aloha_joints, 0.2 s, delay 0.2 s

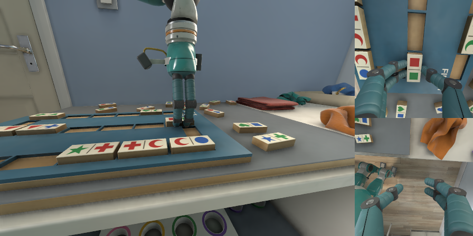R joints 126 120 -65 125 -60 107 -73, 335 -388 217, -1 0 -100, 37 -93 0, 44, tips 0 -31 146, 12 30 146, -12 30 147. L joints 135 49 -96 112 -77 73 103, 443 30 46, 1 1 -100, 97 26 1, 26, tips 0 22 145, 12 -21 146, -12 -21 146. Torso joints 320. Base. Head 6 17. Camera 180 9 126, 95 10 -30, 10 -99 0
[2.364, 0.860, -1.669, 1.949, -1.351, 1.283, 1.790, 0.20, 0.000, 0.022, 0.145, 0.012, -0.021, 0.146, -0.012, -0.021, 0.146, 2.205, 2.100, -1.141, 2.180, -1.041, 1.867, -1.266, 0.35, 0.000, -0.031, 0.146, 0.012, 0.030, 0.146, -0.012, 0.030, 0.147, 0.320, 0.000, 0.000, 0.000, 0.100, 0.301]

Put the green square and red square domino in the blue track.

[2.369, 0.863, -1.664, 1.949, -1.343, 1.289, 1.788, 0.29, 0.000, 0.029, 0.145, 0.012, -0.029, 0.146, -0.012, -0.028, 0.147, 2.205, 2.100, -1.141, 2.180, -1.041, 1.867, -1.266, 0.35, 0.000, -0.031, 0.146, 0.012, 0.030, 0.146, -0.012, 0.030, 0.147, 0.320, 0.000, 0.000, 0.000, 0.098, 0.301]
